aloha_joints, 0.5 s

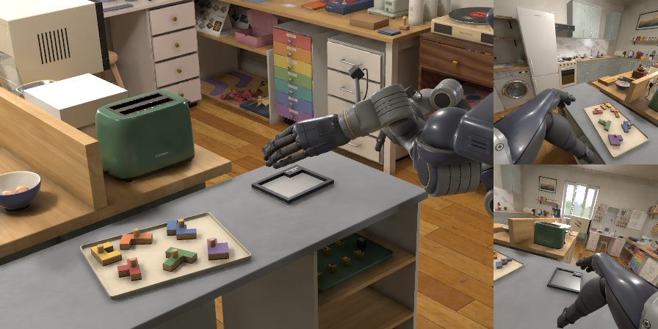R joints -3 32 -14 113 8 -80 34, 549 -36 226, 36 46 -81, 93 -9 35, 96, tips 15 -12 123, 21 106 124, 4 106 125, -13 107 122, -28 104 102. L joints -28 90 39 141 -70 -98 -15, 355 375 361, 68 1 -74, -23 -95 -22, 96, tips 15 12 123, 21 -106 124, 4 -106 125, -13 -107 122, -28 -104 102. Torso joints 599. Base. Camera -834 1387 1038, 73 -55 -41, -62 -78 -5
[-0.488, 1.564, 0.682, 2.454, -1.214, -1.719, -0.258, 1.00, 0.015, 0.012, 0.123, 0.021, -0.106, 0.124, 0.004, -0.106, 0.125, -0.013, -0.107, 0.122, -0.028, -0.104, 0.102, -0.058, 0.562, -0.241, 1.971, 0.140, -1.390, 0.588, 1.00, 0.015, -0.012, 0.123, 0.021, 0.106, 0.124, 0.004, 0.106, 0.125, -0.013, 0.107, 0.122, -0.028, 0.104, 0.102, 0.599, 0.000, 0.000, 0.000]

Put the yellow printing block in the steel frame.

[-0.484, 1.557, 0.703, 2.444, -1.197, -1.708, -0.249, 1.00, 0.015, 0.012, 0.123, 0.021, -0.106, 0.124, 0.004, -0.106, 0.125, -0.013, -0.107, 0.122, -0.028, -0.104, 0.102, -0.062, 0.569, -0.243, 1.956, 0.136, -1.386, 0.592, 1.00, 0.015, -0.012, 0.123, 0.021, 0.106, 0.124, 0.004, 0.106, 0.125, -0.013, 0.107, 0.122, -0.028, 0.104, 0.102, 0.599, 0.014, 0.012, 0.030]
